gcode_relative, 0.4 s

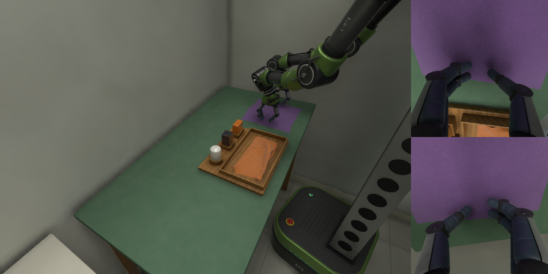R 503 -165 807, 7 2 -100, 97 23 7, 28, tips 0 -23 146, 12 22 147, -12 22 146. L 457 32 807, 7 2 -100, -97 -22 -7, 28, tips 0 23 146, 12 -22 147, -12 -22 146. Base. Camera -51 936 1467, 59 -52 -61, -69 -72 -5

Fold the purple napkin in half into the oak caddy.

T1 G91 G1 X0.1 Y3.7 Z-7.7 A-0.1 B0.3 C-0.2 S28.1
T2 G91 G1 X0.4 Y3.2 Z-8.2 A-0.5 B-0.1 C0.5 S27.4
